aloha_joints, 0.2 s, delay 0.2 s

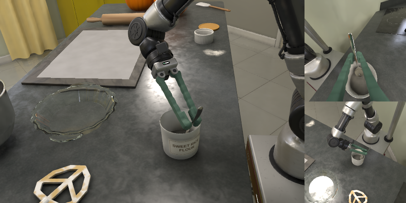R joints 19 18 6 116 35 93 31, 340 80 124, -46 71 -53, 84 54 -1, 7. Torso joints 107. Camera 334 570 520, 15 -81 -57, -99 -13 -7
[0.328, 0.314, 0.099, 2.016, 0.608, 1.623, 0.542, 0.07, 0.107]

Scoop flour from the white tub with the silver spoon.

[0.290, 0.252, 0.082, 2.014, 0.524, 1.503, 0.585, 0.00, 0.107]
